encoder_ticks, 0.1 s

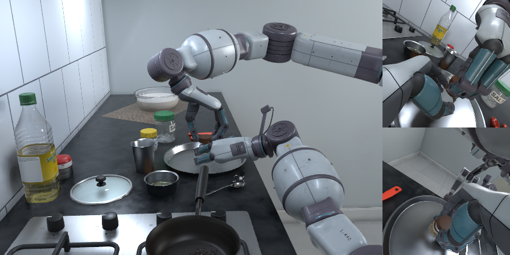R joints 138 34 -109 73 128 -114 -140, 751 -241 990, 0 0 -100, -100 0 0, 33, tips 22 28 153, 34 82 154, 9 82 154. L joints 90 16 -73 112 0 -76 138, 747 -233 935, 45 -77 -45, -86 -50 0, 36, tips 22 -28 153, 30 -85 154, 6 -84 154. Torso joints 347. Camera 811 789 1358, -1 -95 -31, -100 2 -2
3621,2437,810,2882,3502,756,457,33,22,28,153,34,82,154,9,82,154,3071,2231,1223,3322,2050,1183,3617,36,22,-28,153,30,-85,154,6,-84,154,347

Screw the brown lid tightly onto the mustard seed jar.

3612,2437,808,2881,3498,764,455,18,23,40,151,33,76,153,9,77,153,3070,2231,1223,3319,2050,1185,3617,21,24,-53,147,29,-69,150,6,-77,152,347
